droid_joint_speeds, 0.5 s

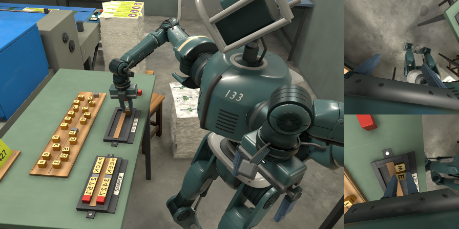R joints 91 109 -110 127 -97 78 -38, 231 -438 923, -8 6 -100, -83 55 10, 23. L joints 17 119 21 138 -42 92 -129, 223 273 1192, 0 0 -100, 0 -100 0, 110. Torso joints 444. Base. Camera 548 459 1639, -41 -67 -62, -87 50 4

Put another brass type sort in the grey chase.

[-0.05, 0.12, -0.06, 0.14, -0.24, -0.19, 0.07, 0.86, 0.00, 0.00, 0.00, 0.00, 0.00, 0.00, 0.00, 0.00, 0.000, 0.000, 0.000, 0.000]
